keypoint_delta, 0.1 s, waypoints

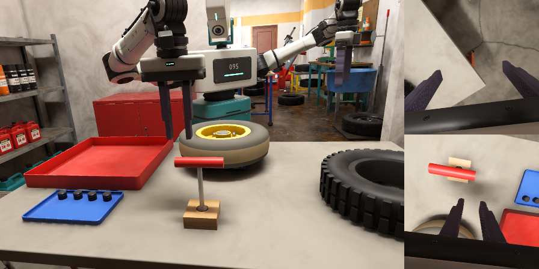R -61 165 564, 0 100 0, -99 0 14, 32. L 513 119 987, 0 100 0, 60 0 80, 128. Base. Camera 1197, -2 29 96, 100 6 0

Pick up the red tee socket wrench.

R502499501499501499499501500 L501500501501501498498500500 B500500532
